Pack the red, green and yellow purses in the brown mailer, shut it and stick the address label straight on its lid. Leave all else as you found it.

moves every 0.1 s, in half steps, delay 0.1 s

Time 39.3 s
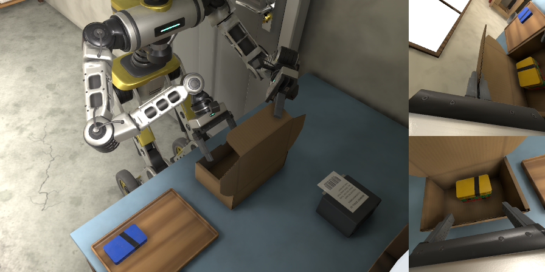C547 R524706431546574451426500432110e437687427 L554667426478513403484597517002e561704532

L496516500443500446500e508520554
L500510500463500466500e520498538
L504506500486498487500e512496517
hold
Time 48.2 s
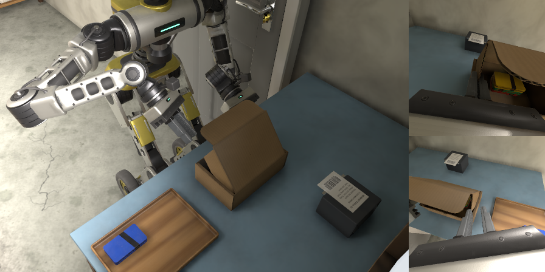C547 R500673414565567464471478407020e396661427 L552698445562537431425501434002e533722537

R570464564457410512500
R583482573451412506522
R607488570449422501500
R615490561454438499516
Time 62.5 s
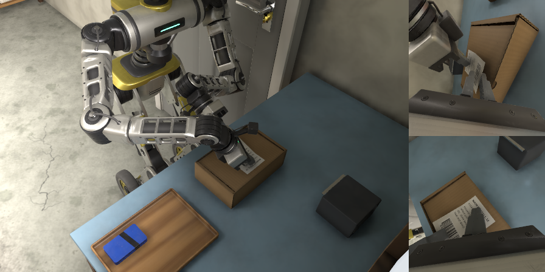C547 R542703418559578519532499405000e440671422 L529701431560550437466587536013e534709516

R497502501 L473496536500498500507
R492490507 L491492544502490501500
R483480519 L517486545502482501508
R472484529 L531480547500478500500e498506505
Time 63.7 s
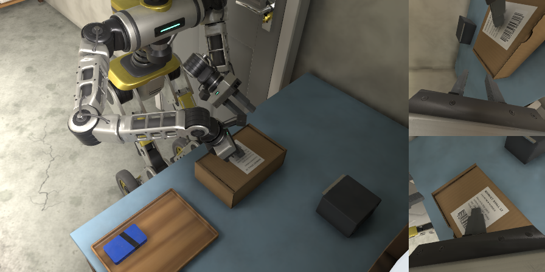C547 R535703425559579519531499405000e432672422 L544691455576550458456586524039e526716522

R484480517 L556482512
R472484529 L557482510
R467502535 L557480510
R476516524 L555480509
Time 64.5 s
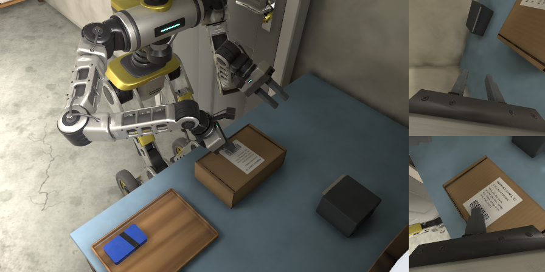C547 R529703432559579519531499405000e425672421 L567683459576550458456587524039e532715523

hold
hold
R496480498502500501510
R489456495502500501520
R470442484
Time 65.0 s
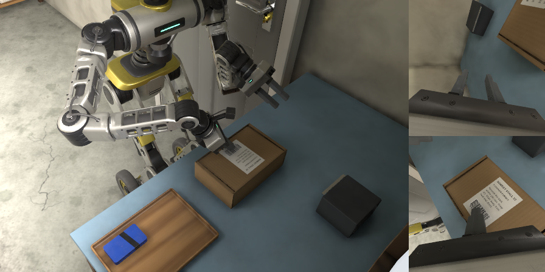C547 R528702431559579519531500405009e425672421 L567683459576550458456587524039e532715523

R449442473500500500520
R434444466
R430444466500498500520
R431444464
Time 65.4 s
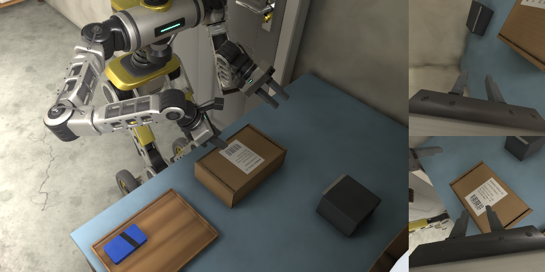C547 R518689426559579519531500405040e417666421 L567683459576550458456587524039e532715523

R436448467
R461468480
hold
hold
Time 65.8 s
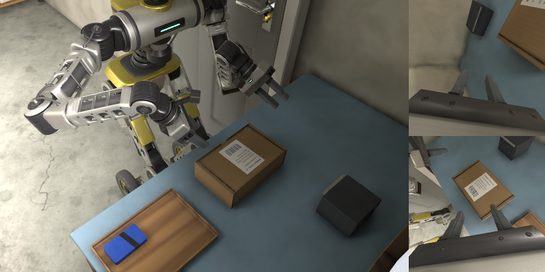C547 R505679420559578520532500405060e407662423 L567683459576550458456587524039e532715523

hold
R500500500
hold
hold
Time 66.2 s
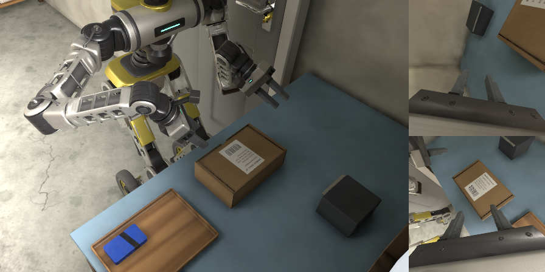C547 R505679420559579520532500405060e407662423 L567683459576550458456587524039e532715523

hold
hold
hold
hold
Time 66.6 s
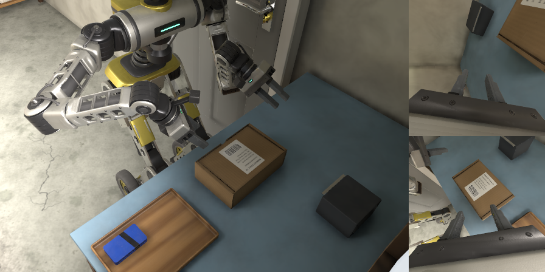C547 R505679420559579520532500405060e407662423 L567683459576550458456587524039e532715523

done
